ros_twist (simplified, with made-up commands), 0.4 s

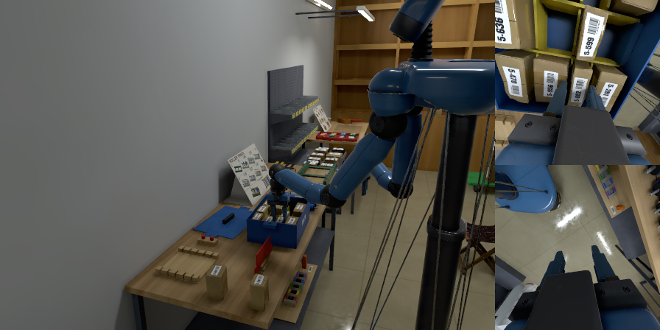R 303 -415 987, 1 -1 -100, 97 -25 1, 53. L 547 25 964, -5 -1 -100, -98 -19 5, 40. Base. Camera -124 1406 1700, 50 -82 -30, -86 -51 -2

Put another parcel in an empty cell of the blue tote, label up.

right_twist: {linear: {x: 0.000, y: 0.000, z: 0.000}, angular: {x: 0.00, y: 0.00, z: 0.00}}
right_gripper: {position: 0.053}
left_twist: {linear: {x: 0.000, y: 0.000, z: 0.019}, angular: {x: 0.00, y: 0.00, z: 0.00}}
left_gripper: {position: 0.048}
cmd_vel: {linear: {x: 0.000, y: 0.000}, angular: {z: 0.000}}
